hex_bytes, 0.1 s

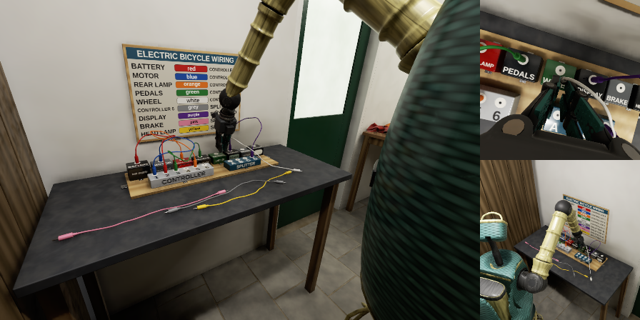R -76 309 938, -17 95 27, 85 0 52, 12. Base. Camera 408, 1 37 93, 100 -3 0

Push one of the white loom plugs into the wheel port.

8437FF816800800800FFF800800800
